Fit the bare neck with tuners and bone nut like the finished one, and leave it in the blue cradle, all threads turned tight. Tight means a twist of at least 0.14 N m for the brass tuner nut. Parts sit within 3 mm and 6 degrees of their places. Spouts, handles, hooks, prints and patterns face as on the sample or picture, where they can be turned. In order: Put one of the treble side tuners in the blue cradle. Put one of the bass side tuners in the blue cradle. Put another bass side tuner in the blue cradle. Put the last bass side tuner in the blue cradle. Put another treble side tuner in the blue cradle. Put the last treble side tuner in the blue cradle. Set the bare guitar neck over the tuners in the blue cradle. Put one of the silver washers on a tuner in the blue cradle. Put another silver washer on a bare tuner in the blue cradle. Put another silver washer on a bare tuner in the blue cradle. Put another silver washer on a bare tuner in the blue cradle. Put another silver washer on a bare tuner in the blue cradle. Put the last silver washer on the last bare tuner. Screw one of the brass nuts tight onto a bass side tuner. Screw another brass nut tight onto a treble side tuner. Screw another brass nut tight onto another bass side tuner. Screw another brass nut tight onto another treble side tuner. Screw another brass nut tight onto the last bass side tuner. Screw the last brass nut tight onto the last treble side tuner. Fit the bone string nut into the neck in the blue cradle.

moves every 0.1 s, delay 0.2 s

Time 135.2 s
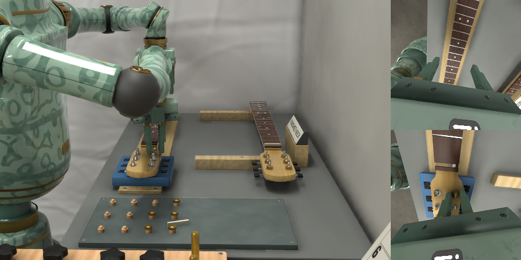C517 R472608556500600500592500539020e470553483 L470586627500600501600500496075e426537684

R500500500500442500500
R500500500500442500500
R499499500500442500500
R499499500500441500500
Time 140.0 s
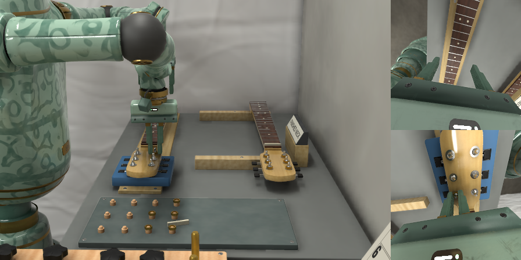C517 R472609556499600500400499504012e473529487 L470586627500600501600500496075e426537684

R500499500500545500500
R500499500500533499500
R500499500500518499500
hold
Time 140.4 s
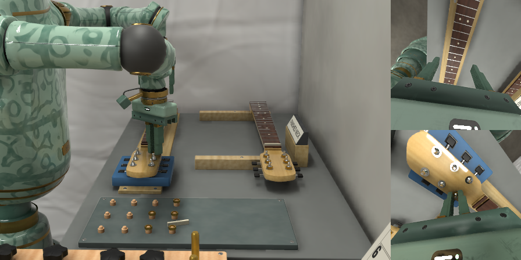C517 R472609556499600500427499568012e473534486 L470586627500600501600500496075e426537684

hold
R500499500500523500500
R500499500500546500500
R500499500500557500500
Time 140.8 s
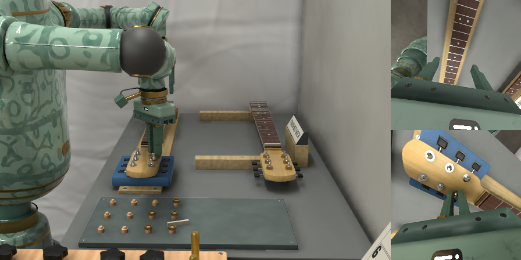C517 R472609556499600500436500577012e473535486 L470586627500600501600500496075e426537684

R500499500500558499500
R500499500500558499500
R500499500500556499500
R500499500500546500500
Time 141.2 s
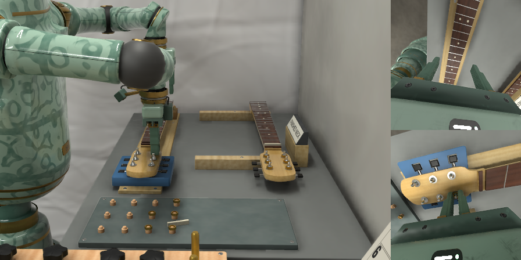C517 R472609556500600500512500599012e472541484 L470586627500600501600500496075e426537684

R500499500500533500500
R500499500500518500500
hold
hold
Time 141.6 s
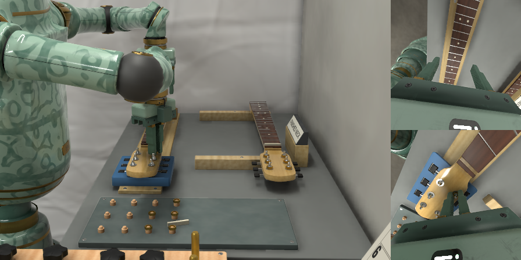C517 R472609556499600500565501576012e472546484 L470586627500600501600500496075e426537684

R500499500500519499500
R500499500500539499500e496516499
R500499500501549500500
R500499500501549500500
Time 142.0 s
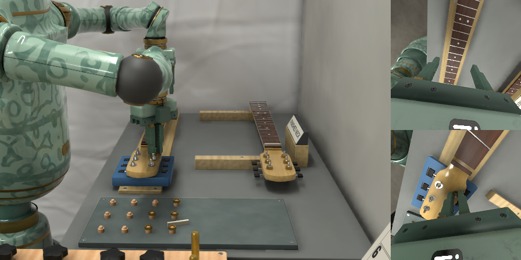C517 R472609556500600500579500561012e471547484 L470586627500600501600500496075e426537684

R500499500500549500500
R500499500500548500500
R500499500500541500500
R500499500500531500500
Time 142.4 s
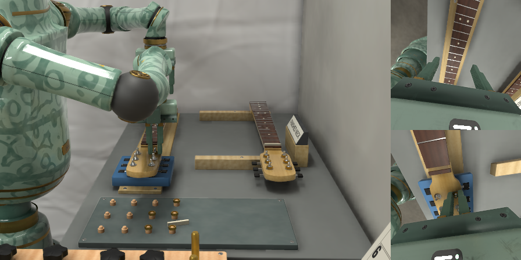C517 R472609556499600500600501496012e469555483 L470586627500600501600500496075e426537684

R500498500500518500500
hold
hold
hold
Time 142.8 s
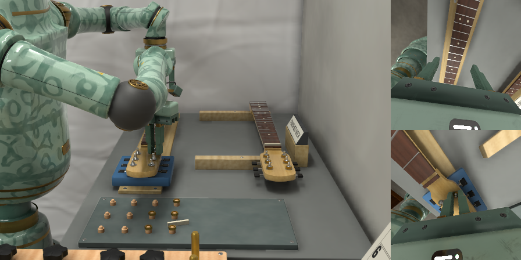C517 R472609556499600500591501458012e468559484 L470586627500600501600500496075e426537684

R500499500500499499510
R500499500500500499508
hold
hold
R499500500500487500500
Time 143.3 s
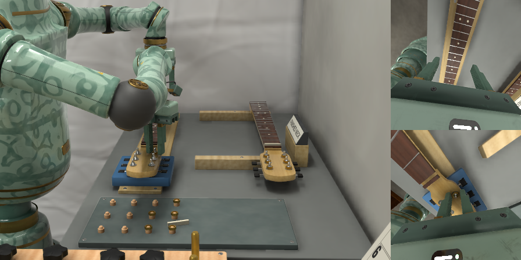C517 R472608556500600500591500459020e468559484 L470586627500600501600500496075e426537684

R499500500500465500500
R499499500500448500500
R500499500500442500500
R500499499500442500500
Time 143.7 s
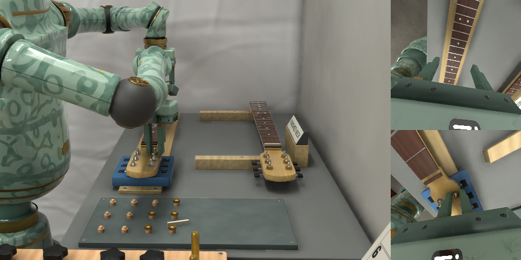C517 R472609556500600500598500479020e468557483 L470587627500600501600500496075e426537684

R500500499500442500500
R499499500500442500500
R499499500500442500500
R500499500500442500500
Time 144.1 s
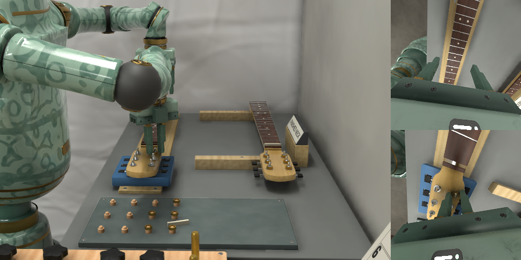C517 R472609556500600500581500559020e471549483 L470587627500600501600500496075e426537684

R500500500500442500500
R499500500500442500500
R499499500500442500500
R500499500500441500500
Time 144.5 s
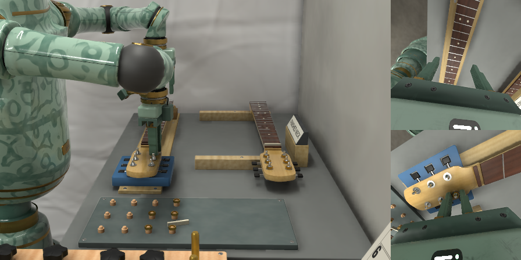C517 R472609556499600500511500599020e472541484 L470586627500600501600500496075e426537684

R500499500500441500500
R500499500500442500500
R499499499500442500500
R499500500500442500500
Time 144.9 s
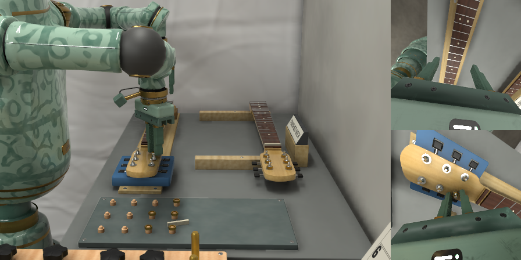C517 R472609556499600500433499574020e473534486 L470586627500600501600500496075e426537684

R500500500500442500500
R500499500500442500500
R500499500500442500500
R499499500500454500500
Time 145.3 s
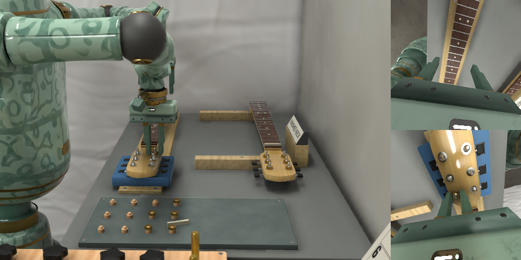C517 R472609556499600500400499500020e473528488 L470586627500600501600500496075e426537684

R499500499500476500500
hold
hold
R500499500500501500480
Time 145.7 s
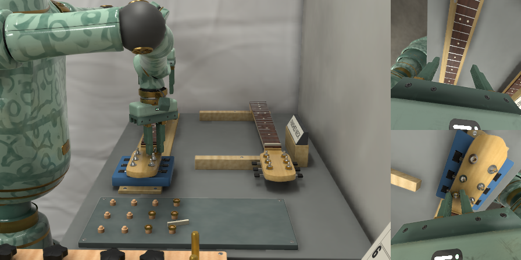C517 R472609556500600500419500442020e473524489 L470586627500600501600500496075e426537684

hold
R500500500500500500500
hold
hold
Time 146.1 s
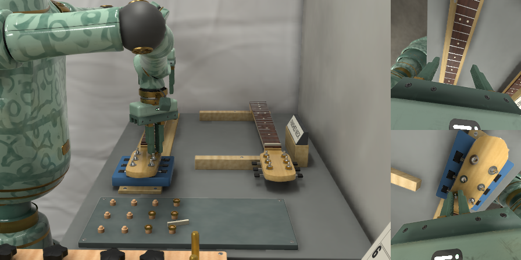C517 R472609556500600500419500442012e473524489 L470586627500600501600500496075e426537684

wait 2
R499500500500523500500e501508497
R499500500500546500500
R500500500500557500500
R500500500500558500500
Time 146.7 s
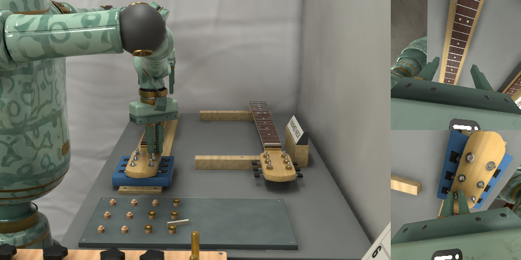C517 R472609556499600500408499460012e473525489 L470587627500600501600500496075e426537684

R500500500500559499500
R500500500500556499500
R500500500501546500500
R500500500501533500500
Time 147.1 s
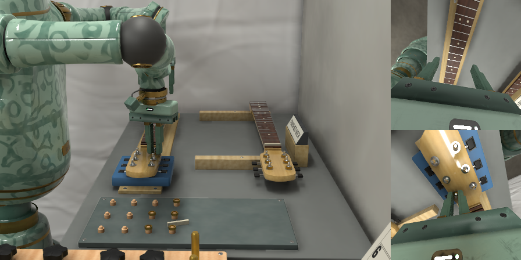C517 R472609556500600500409500541012e473531487 L470586627500600501600500496075e426537684

R500500500500518500500
hold
hold
R500500500500523499500
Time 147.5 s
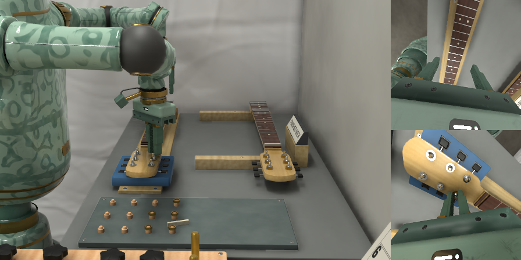C517 R472609556499600500432499573012e473534486 L470586627500600501600500496075e426537684

R500500500500546499500
R500500500500557500500
R500499500500558500500
R500499500500558500500e497520496
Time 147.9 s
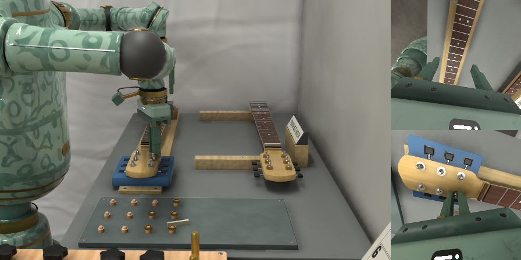C517 R472609556500600500468500595012e473536485 L470586627500600501600500496075e426537684

R500499500500556500500
R500499500500546500500
R500499500500534500500
R500499500500518500500
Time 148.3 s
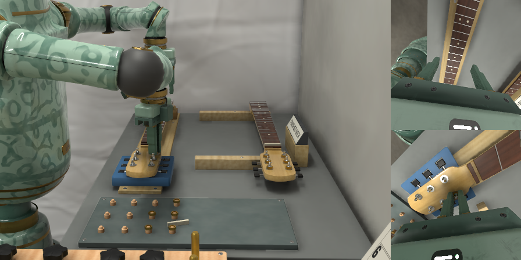C517 R472609556499600500546500589012e472544484 L470586627500600501600500496075e426537684

R500499500500507500500
hold
hold
R500499500500520500500
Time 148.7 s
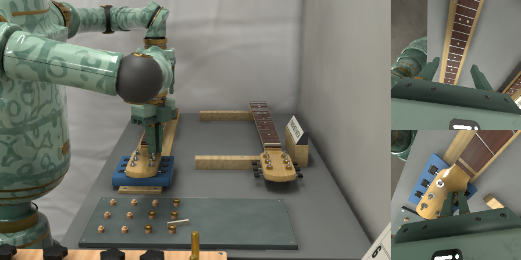C517 R472609556499600500565500576012e471547483 L470586627500600501600500496075e426537684

R500499500500540500500
R500499500500550500500
R500499500500551500500
R500500500500552500500
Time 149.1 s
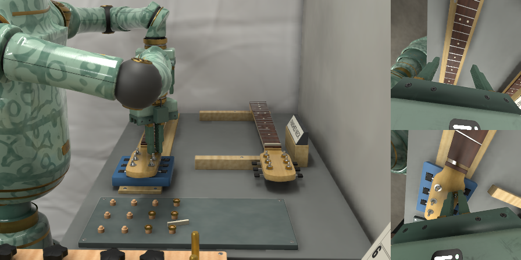C517 R472609556499600500587500549012e471549483 L470586627500600501600500496075e426537684

R500499500500550500500
R500499500500542500500
R500499500500532500500
R500499500500519500500
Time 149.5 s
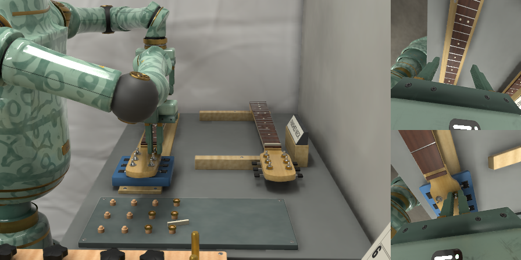C517 R472609556499600500598501480012e469556483 L470586627500600501600500496075e426537684

hold
hold
R500499499500502500510
R500499499500502500509
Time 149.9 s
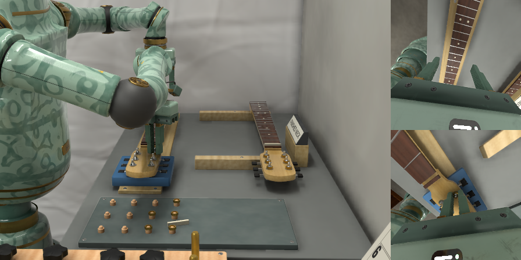C517 R472609556499600500592501460012e468558484 L470586627500600501600500496075e426537684

hold
R499500500
R499500500500496500500
R499500500500476499500
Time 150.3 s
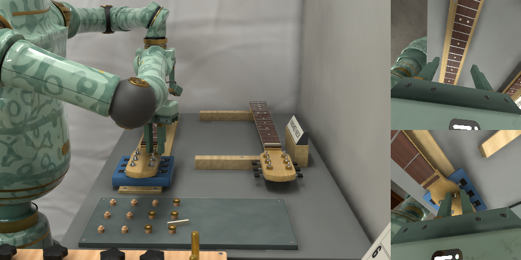C517 R472608556499600500591501458021e468558483 L470586627500600501600500496075e426537684

R500500500500455499500
R500499500500444500500
R500499500500442500500
R500499500500442500500
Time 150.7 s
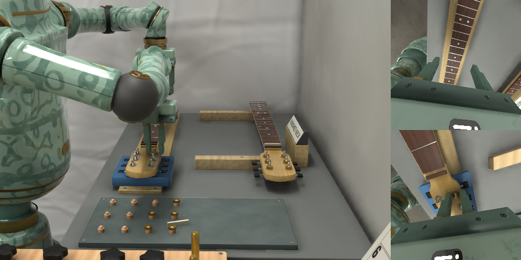C517 R472609556500600500600500500021e469555483 L470586627500600501600500496075e426537684

R499500500500442500500
R499500500500442500500
R500499500500442500500
R500499499500442500500
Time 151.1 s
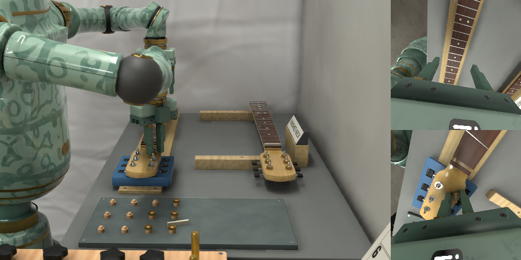C517 R472609556500600500567500574021e471547483 L470586627500600501600500496075e426537684

R499500499500442500500
R499500500500442500500
R500499500500441500500
R500499500500442500500
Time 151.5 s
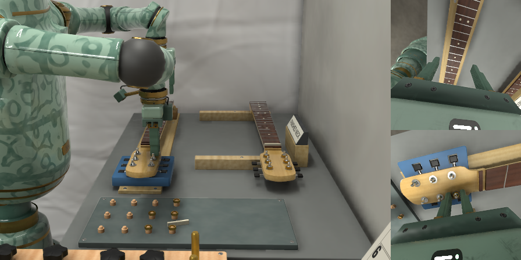C517 R472609556500600500490500600021e472540484 L470586627500600501600500496075e426537684

R500499500500442500500
R499500500500442500500
R500499500500442500500e500489503
R500499500500441500500
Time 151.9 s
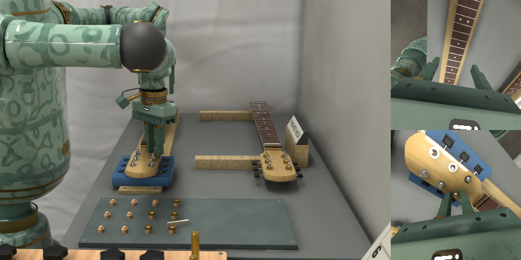C517 R472609556500600500420499559021e473533486 L470586627500600501600500496075e426537684

R499500500500441500500
R499500500500442500500
R500497499500445500500
R501486497500459500500
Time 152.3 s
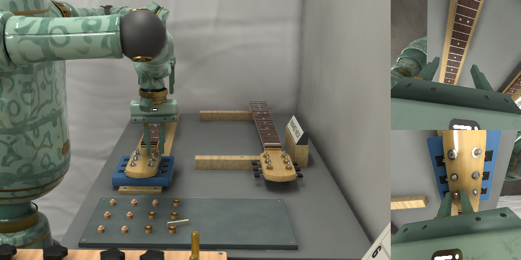C517 R472609556500600500402500480021e473528488 L470586627500600501600500496075e426537684

R501477493500474500503
R505480479500482500500
R509491464500482500500
R512498455500481500500
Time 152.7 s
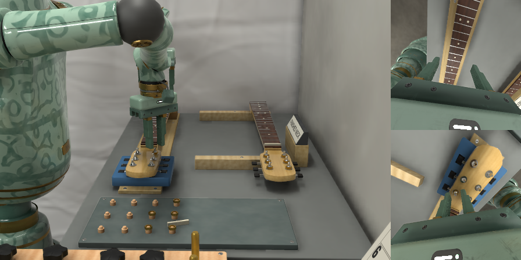C517 R472603554500600500426500433024e472521487 L470587627500600501600500496075e426537684

R512500454500481500500
R512502455499482500500
R512505456499482500500
R512508457499481500500
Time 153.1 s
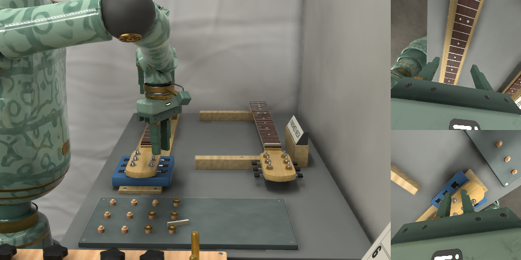C517 R477602536500600501447501415024e469517472 L470586627500600501600500496075e426537684

R511512456500481500500
R511513457500481500500
R512514457499481500500
R511513459499482500500
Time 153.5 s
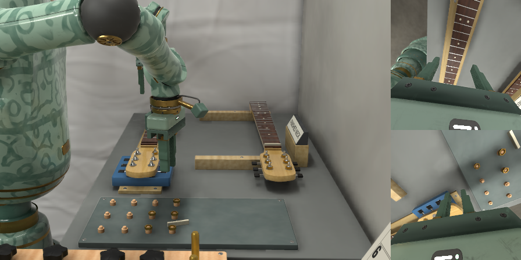C517 R482606517500600501471501404024e464516457 L470586627500600501600500496075e426537684

R509511464499484500500
R506507478500490500500
R502502492
hold
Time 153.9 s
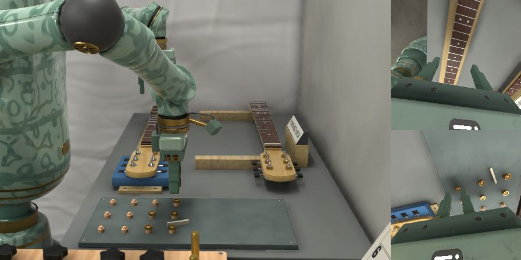C517 R486611502500600500495500400024e459518447 L470586627500600501600500496075e426537684

hold
R500509500499500500500
R500516500499499500500
R500514501
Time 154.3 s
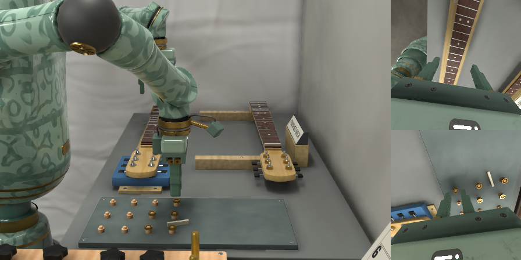C517 R487611501500600501497500400024e458518446 L470586627500600501600500496075e426537684

R500506501
hold
hold
R500500500500500500476
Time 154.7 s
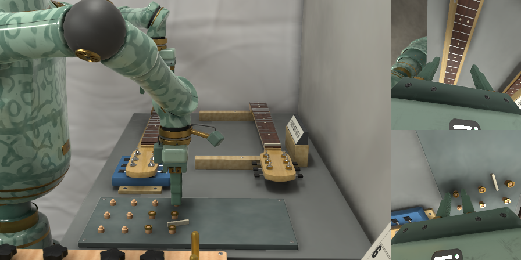C517 R487616501499600500498500400024e460521447 L470586627500600501600500496075e426537684

hold
hold
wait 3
R499485500500493500500
R498473502500485500500
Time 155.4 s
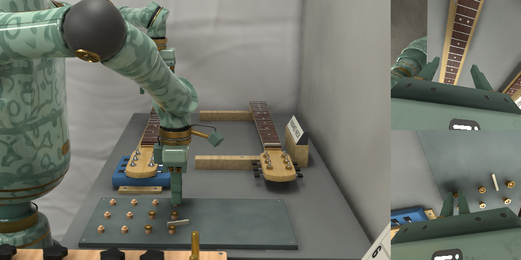C517 R487616501499600500498500400012e460521447 L470586627500600501600500496075e426537684

R494473512500481500500
R489483522500480500500
R486491531500480500500
R484495534500480500500
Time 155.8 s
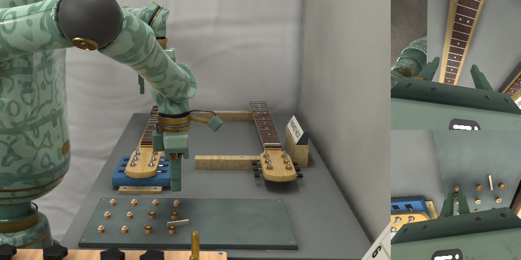C517 R486609503500600500515500401012e459516447 L470586627500600501600500496075e426537684

R483497536500480501500
R483496536500480501500
R483496535500481500500
R483496535500481500500
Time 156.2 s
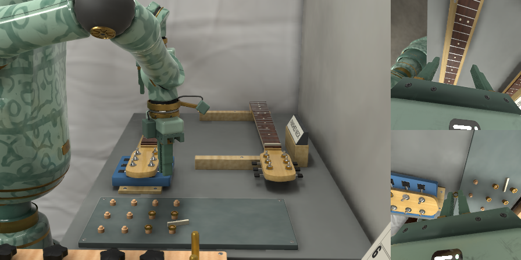C517 R480606516500600499542500409012e463513457 L470586627500600501600500496075e426537684

R483496535500480500500
R483496536501480500500
R483496535501480500500
R483496535500480501500
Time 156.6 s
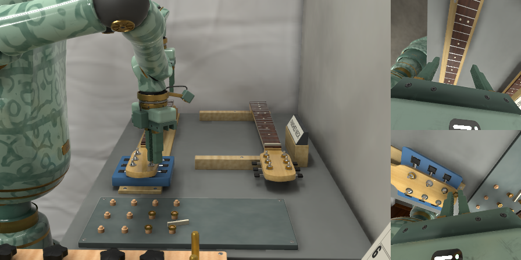C517 R473604531500600499566499425012e468512470 L470586627500600501600500496075e426537684

R484496535500480501500
R484497535500481500500
R485501531501481500500
R487504525501482500500
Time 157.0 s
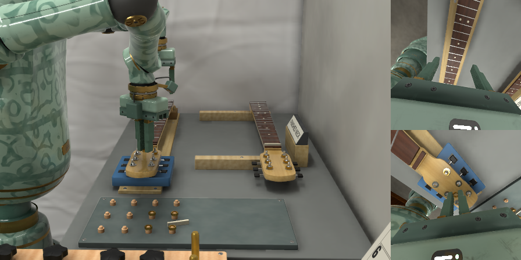C517 R466603546499600499585500447012e470511484 L470586627500600501600500496075e426537684

R493504514501489500500
R497501505
hold
R500499500500500500500
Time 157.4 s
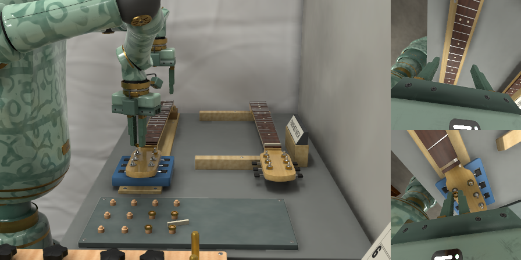C517 R461604556499600499595500468012e470512494 L470587627500600501600500496075e426537684

R500500500
R500501500
R499505499
R499509499
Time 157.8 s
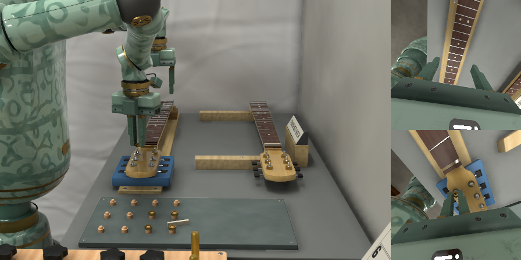C517 R461604557499600500595500469012e470512495 L470586627500600501600500496075e426537684

R500510499
R500508499500504500500
R500505500500522500500
R500502500500542500500
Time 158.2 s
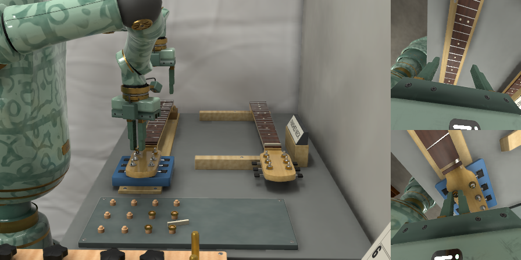C517 R461607556499600499595501469012e471514495 L470586627500600501600500496075e426537684

R500501500500553499500
R500501500500556499500
R500501500500556500500
R500501500501556500500
